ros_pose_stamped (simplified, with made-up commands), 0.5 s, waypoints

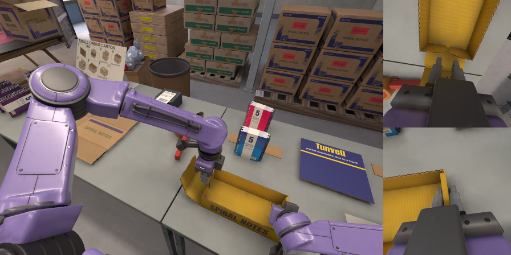R 482 -126 30, 64 -6 -77, 1 -100 8, 17. L 453 140 101, 0 1 -100, -100 -1 0, 24. Base. Head 26 43. Camera 123 37 637, 66 32 -68, 44 -90 0
right_pose: {position: {x: 0.4818, y: -0.1258, z: 0.0297}, orientation: {x: 0.940, y: 0.018, z: 0.338, w: 0.038}}
right_gripper: {position: 0.0167}
left_pose: {position: {x: 0.4529, y: 0.1405, z: 0.1006}, orientation: {x: -0.709, y: 0.705, z: 0.001, w: 0.004}}
left_gripper: {position: 0.0244}
base: {forward: 0.0000, left: 0.0000, turn_left: 0.000}
head: {pan: 0.455, tilt: 0.743}

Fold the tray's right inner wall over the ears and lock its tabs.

right_pose: {position: {x: 0.4815, y: -0.1246, z: 0.0184}, orientation: {x: 0.939, y: 0.013, z: 0.343, w: 0.022}}
right_gripper: {position: 0.0155}
left_pose: {position: {x: 0.4540, y: 0.1402, z: 0.0998}, orientation: {x: -0.708, y: 0.706, z: 0.003, w: -0.002}}
base: {forward: -0.0001, left: 0.0000, turn_left: 0.000}
